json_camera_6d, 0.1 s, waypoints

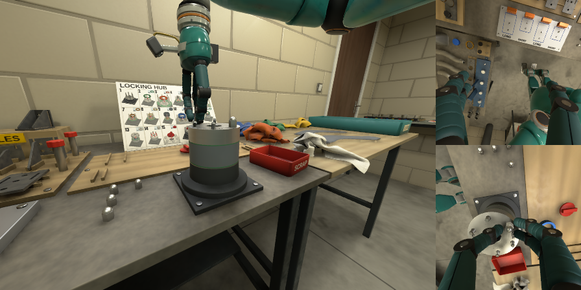R -43 -65 306, 0 96 26, -40 -24 89, 17, tips 0 -17 145, 12 17 146, -12 16 146. L -460 -192 -229, 0 97 26, 77 -17 62, 126, tips 0 75 145, 12 -74 147, -12 -74 147. Base. Head -40 15. Camera 1018, 0 -97 -26
{"right": {"position": [-0.043, -0.065, 0.306], "rotation": [-0.918, 0.107, -0.381, -0.396, -0.241, 0.886], "gripper": 0.017, "thumb": [0.000, -0.017, 0.145], "index": [0.012, 0.017, 0.146], "middle": [-0.012, 0.016, 0.146]}, "left": {"position": [-0.460, -0.192, -0.229], "rotation": [-0.643, -0.203, 0.739, 0.766, -0.166, 0.621], "gripper": 0.126, "thumb": [0.000, 0.075, 0.145], "index": [0.012, -0.074, 0.147], "middle": [-0.012, -0.074, 0.147]}, "base": [0.000, 0.000, 0.000], "head": [-0.698, 0.262]}

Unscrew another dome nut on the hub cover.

{"right": {"position": [-0.044, -0.064, 0.306], "rotation": [-0.951, -0.084, 0.296, 0.308, -0.249, 0.918], "gripper": 0.017, "thumb": [0.000, -0.018, 0.145], "index": [0.012, 0.017, 0.146], "middle": [-0.012, 0.016, 0.146]}, "left": {"position": [-0.460, -0.193, -0.230], "rotation": [-0.643, -0.200, 0.740, 0.766, -0.167, 0.621], "gripper": 0.126, "thumb": [0.000, 0.075, 0.145], "index": [0.012, -0.074, 0.147], "middle": [-0.012, -0.074, 0.147]}, "base": [0.000, 0.000, 0.000], "head": [-0.691, 0.260]}
